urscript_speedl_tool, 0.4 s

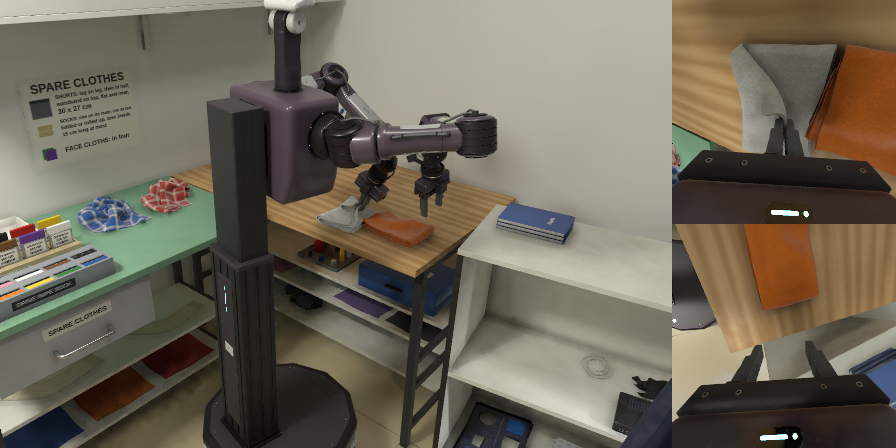R 309 697 1579, 11 96 24, 72 -24 65, 60. L 105 797 1806, -33 91 27, 70 42 -58, 3. Base. Camera 1661, 1 43 90, 100 -2 0

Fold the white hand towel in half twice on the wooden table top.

speedl(in_tool([0.000, 0.000, 0.000, 0.00, 0.00, 0.00]), a=5) # right
rq_move(115) # right
speedl(in_tool([-0.001, -0.010, -0.006, -0.02, 0.02, -0.01]), a=5) # left
rq_move(255) # left
set_base([0.000, 0.000, 0.000])
